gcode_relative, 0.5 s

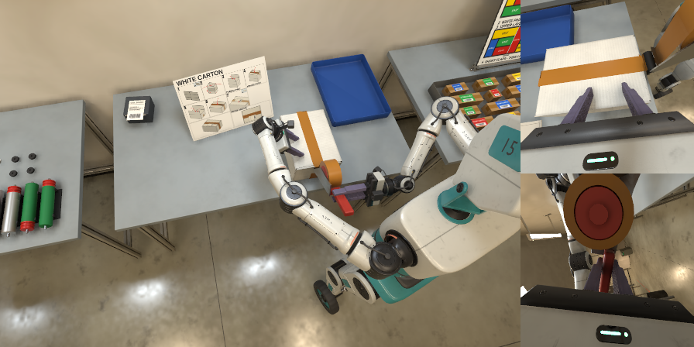R 301 176 240, 32 95 -2, -42 13 -90, 22. L 586 147 141, -18 -60 -78, -96 29 0, 69. Base. Camera 100 617 1264, 36 -21 -91, -48 -88 1

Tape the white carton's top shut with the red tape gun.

T1 G91 G1 X15.4 Y-4.6 Z-6.3 A-0.4 B-1.4 C0.0 S0.1
T2 G91 G1 X0.0 Y0.0 Z0.0 A0.0 B0.0 C0.0 S69.6
